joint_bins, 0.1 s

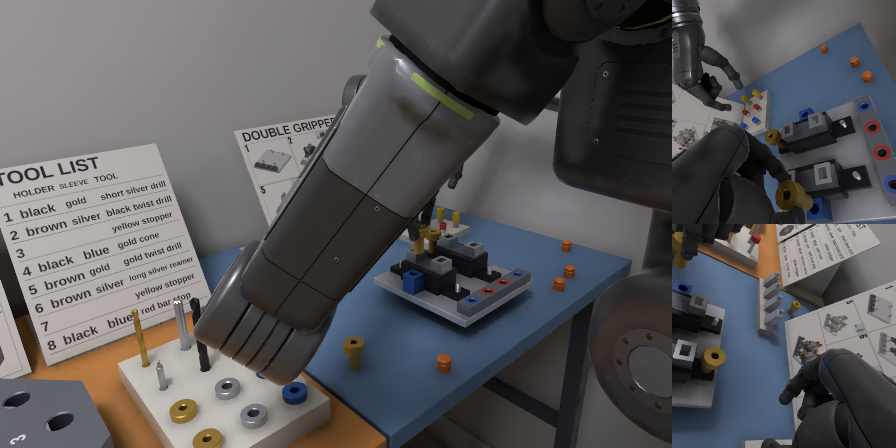R joints 50 27 -41 74 75 -78 -49, 536 -137 151, 0 0 -100, 25 97 0, 21, tips 15 22 124, 15 73 125, 6 44 74, -10 40 66, -22 39 60. L joints 27 25 -40 120 43 -83 -2, 367 38 154, 0 1 -100, -54 84 1, 12, tips 16 -29 125, 16 -66 126, 7 -45 63, -10 -42 56, -22 -42 51. Torso joints 396. Base. Camera -187 456 425, 84 -42 -36, -46 -88 -4

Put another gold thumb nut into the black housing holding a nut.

128 128 128 128 128 128 128 56 128 128 128 128 128 128 128 128 128 128 128 128 128 128 128 130 113 120 123 116 123 134 0 128 128 128 128 128 128 128 128 128 128 128 128 128 128 128 128 128 128 128
